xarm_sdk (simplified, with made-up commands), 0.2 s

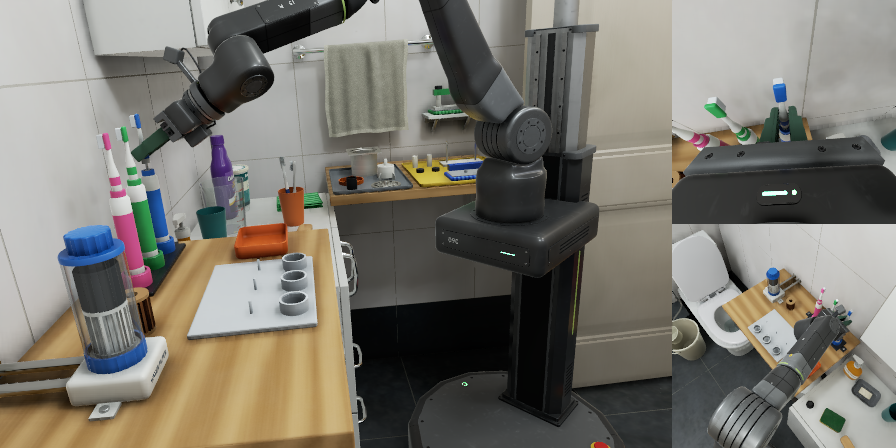R 724 -315 188, 60 -61 -53, -71 -70 0, 13. Camera 1050 515 313, -64 -70 -32, -72 69 -7
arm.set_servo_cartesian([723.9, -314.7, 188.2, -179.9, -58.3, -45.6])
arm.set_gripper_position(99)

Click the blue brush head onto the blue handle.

arm.set_servo_cartesian([723.7, -314.4, 172.3, -180.2, -57.8, -45.4])
arm.set_gripper_position(0)
